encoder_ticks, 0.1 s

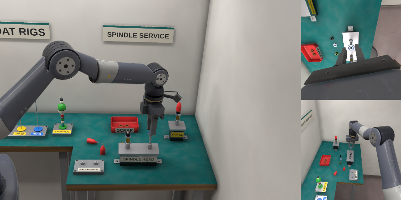R joints -5 56 46 0 79 8, 664 55 152, -1 0 -100, -4 -100 0, 28. Torso joints 490. Base. Camera 186 -1042 921, 34 81 -48, 93 -36 6
1990,2686,2567,2049,2948,2135,28,490,0,0,2048

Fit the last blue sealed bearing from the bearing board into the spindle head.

1991,2680,2577,2050,2938,2134,13,490,0,0,2048
